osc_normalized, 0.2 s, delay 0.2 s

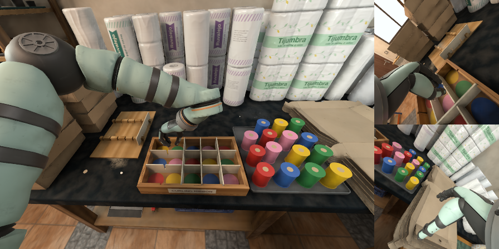R 350 -438 207, -1 0 -100, 100 0 -1, 81, tips 13 -10 103, 18 89 104, 3 90 105. L 490 163 93, 2 5 -100, 11 -99 -4, 12, tips 13 -27 105, 17 -51 106, 4 -52 106. Base. Head 14 29. Camera 194 20 448, 73 21 -65, 24 -97 -5

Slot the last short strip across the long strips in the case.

[0.000, 0.000, 0.000, 0.000, 0.000, 0.000, -1.00, 0.000, 0.000, 0.000, 0.000, 0.000, 0.000, 0.000, 0.000, 0.000, 0.149, 0.233, -0.002, -0.014, 0.005, 0.020, 0.69, 0.000, 0.000, 0.000, 0.000, 0.000, 0.000, 0.000, 0.000, 0.000, 0.000, 0.000, 0.000, 0.000, 0.000]
